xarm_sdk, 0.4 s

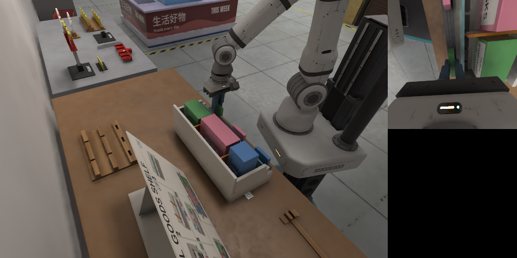R 384 -50 112, 0 -1 -100, 95 32 0, 12. Base. Camera 631 627 665, -16 -71 -69, -98 20 2
arm.set_servo_cartesian([384.1, -49.9, 111.7, -179.8, 0.3, 108.5])
arm.set_gripper_position(91)
base.move(0.0, 0.0, 0.0)

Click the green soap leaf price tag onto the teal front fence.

arm.set_servo_cartesian([384.3, -50.0, 107.4, -180.1, 0.5, 108.5])
arm.set_gripper_position(0)
base.move(0.3, 0.0, 0.0)
